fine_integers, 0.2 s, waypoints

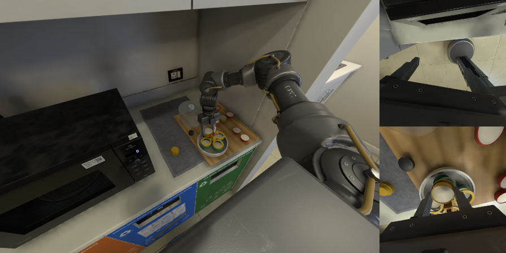R 509 -410 1001, -12 1 -99, -12 -99 1, 51. L 349 331 1312, 0 0 -100, -34 -94 0, 110. Base. Head -32 46. Camera 117 -41 1580, 59 -37 -72, -53 -85 0
50859,-40966,100051,-31281,1847,1924,5138,34912,33081,131249,30899,-5467,12,11000,0,0,0,-5568,8026

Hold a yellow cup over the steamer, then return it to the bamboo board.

50792,-41155,99692,-31238,1855,1962,4787,35010,33023,131275,30904,-5467,-3,11000,-5,0,-15,-5531,8026
